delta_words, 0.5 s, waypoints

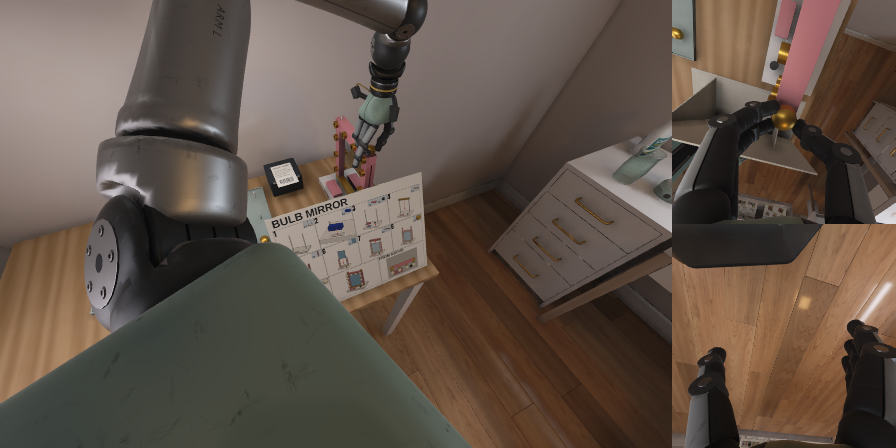R 261 1115 -313, 8 99 -9, 73 1 69, 126, tips 0 -79 143, 23 77 145, 0 78 144, -23 78 145. L 99 427 578, -3 100 -3, 81 4 58, 18, tips 0 18 145, 23 -14 146, 0 -17 145, -23 -78 145. Base. Head 49 53. Camera 1485, 0 80 60, 100 0 0

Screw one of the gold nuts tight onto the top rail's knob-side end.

R right 0 tipaway 0t500499499i500500500m500500500r500500500 L left 9 down 2 near 3 cw 63 close 14t500487495i500509496m500510497r500499500 B501500500 E500500
